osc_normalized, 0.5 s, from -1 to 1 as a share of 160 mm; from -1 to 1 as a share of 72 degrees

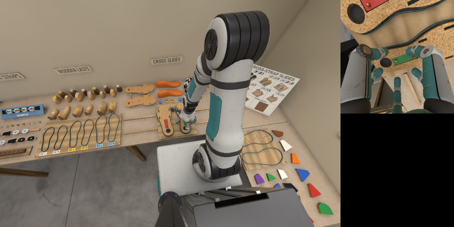R 375 13 66, 0 1 -100, 24 -97 -1, 72, tips 0 -44 147, 42 -14 147, 26 36 146, -25 36 147, -42 -13 146. Base. Camera 11 174 862, 48 -7 -87, -15 -99 0

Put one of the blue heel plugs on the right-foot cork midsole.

[-0.003, 0.004, -0.001, -0.001, 0.005, 0.000, 0.08, 0.000, 0.000, 0.000, 0.000, 0.000, 0.000, 0.000, 0.000, 0.000, 0.000, 0.000, 0.000, 0.000, 0.000, 0.000, -0.073, 0.058, 0.000]
